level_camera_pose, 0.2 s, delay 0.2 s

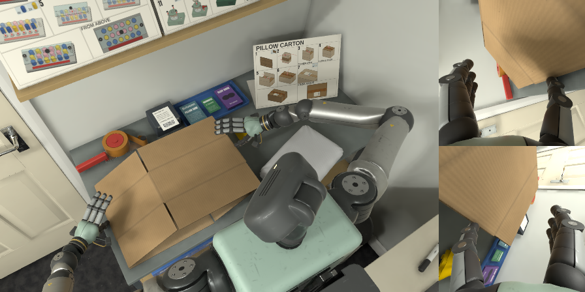R 43 1080 767, -84 55 0, -55 -84 -2, 126, tips 0 -71 147, 23 73 146, 0 73 147, -23 73 147. L -413 1176 497, 28 34 90, -13 94 -32, 126, tips 0 74 146, 23 -73 146, 0 -73 147, -23 -73 147. Camera 1258, 0 83 56, 100 -1 0
R511770442416555500445416498126t500500500i500500500m500500500r500500500 L397794374528534590487594468126t500500500i500500500m500500500r500500500

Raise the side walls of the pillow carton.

R501757436422562499438421498123t500502501i500499500 L396795373529526592491596475126t500502499
